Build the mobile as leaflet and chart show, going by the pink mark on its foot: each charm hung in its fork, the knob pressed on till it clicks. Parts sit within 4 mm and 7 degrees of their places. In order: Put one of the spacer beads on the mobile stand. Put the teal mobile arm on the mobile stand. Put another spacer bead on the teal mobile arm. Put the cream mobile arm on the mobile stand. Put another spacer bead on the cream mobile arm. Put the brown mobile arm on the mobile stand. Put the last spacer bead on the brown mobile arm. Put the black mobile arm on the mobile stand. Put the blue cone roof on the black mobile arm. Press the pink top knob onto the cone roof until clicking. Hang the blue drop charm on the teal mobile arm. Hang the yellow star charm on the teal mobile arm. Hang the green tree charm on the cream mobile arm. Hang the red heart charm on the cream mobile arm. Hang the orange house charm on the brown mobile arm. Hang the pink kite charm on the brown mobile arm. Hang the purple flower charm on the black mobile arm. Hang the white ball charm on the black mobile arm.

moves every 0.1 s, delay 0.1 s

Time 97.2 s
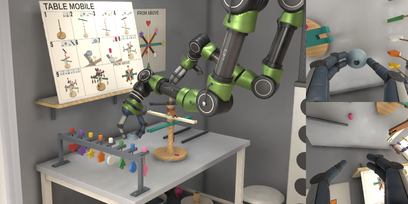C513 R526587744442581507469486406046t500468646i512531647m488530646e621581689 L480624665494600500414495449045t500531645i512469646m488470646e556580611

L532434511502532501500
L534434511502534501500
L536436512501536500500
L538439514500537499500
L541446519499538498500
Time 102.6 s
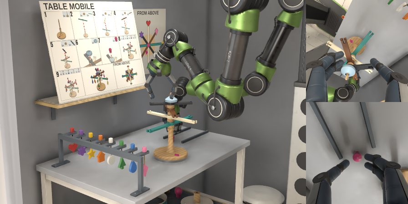C513 R523646740501600500560500420035t500473646i512526647m488525647e612578691 L509587667509599513401507511063t500541645i512461646m488461647e564583604

L478518451507463498500
L477516451508463499500
L478515451508462500500
L478514451508462502500
L478514451508463503500
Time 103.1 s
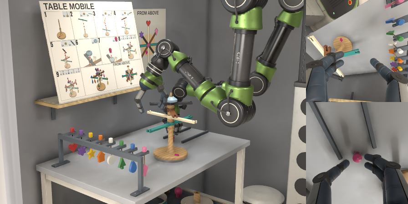C513 R523646740500600500560500420035t500473646i512526647m488525647e612578691 L498595646501596529411514456063t500541645i512461646m488461647e572584593

L479514451507463504500
L479515452507463504500
L479519454506463505500
L479523458506466505500
L484526471504476504500
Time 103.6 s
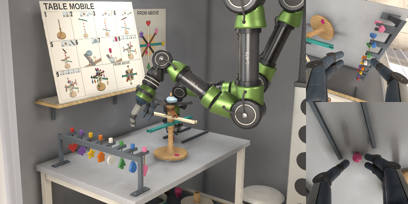C513 R523646740500600500560500420035t500473646i512526647m488525647e612578691 L487602625477591534449519416063t500541645i512461646m488461647e581584588

L490527484502486503500
L495519495
hold
hold
hold
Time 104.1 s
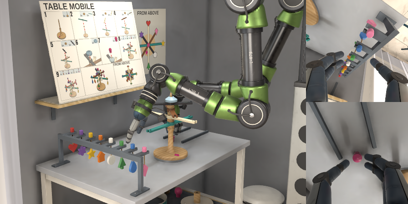C513 R523646740500600501560500420035t500473646i512526647m488525647e612578691 L482612617466589531468520407063t500541645i512461646m488461647e584583587

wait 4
L501499501
hold
hold
hold
R502509501
R502519501499500500500
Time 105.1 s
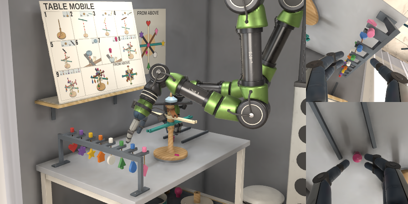C513 R523646740500600501560500420035t500473646i512526647m488525647e612578691 L482612617466589531468520407063t500541645i512461646m488461647e584583587

R502524501
R501521501
R501513501
hold
hold
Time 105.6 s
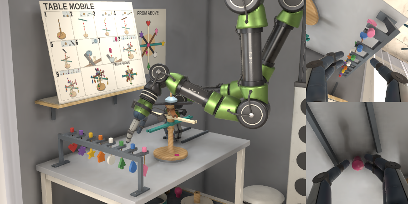C513 R524655741501600499560499420035t500473646i512526647m488525647e610577692 L482612617466589531468520407063t500541645i512461646m488461647e584583587

hold
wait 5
Rt500505500i500495500m500494500
hold
Rt500505500i500495500m500494500
Rt500505500i500495500m500494500
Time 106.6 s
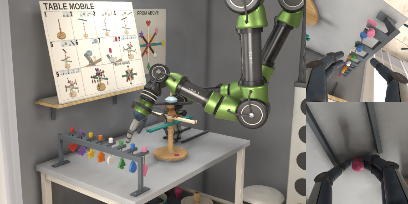C513 R524655741500600500560499420026t500478646i512521647m488520647e610577692 L482612617466589531468520407063t500541645i512461646m488461647e584583587

Rt500505500i500495500m500494500
Rt500505500i500495500m500494500
Rt500505500i500495500m500494500
Rt500501500i500495500m500499500
Ri500495500
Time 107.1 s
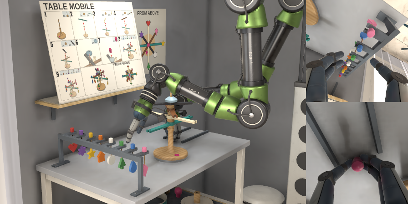C513 R524655741500600500560500420015t500483646i512515647m488515648e610577692 L482612617466589531468520407063t500541645i512461646m488461647e584583587

Rt500499500i500495500
Rt500503499i500499500m500496499
Rt500507498i500498499m500493498
Rt500509497i500497498
Ri500496498
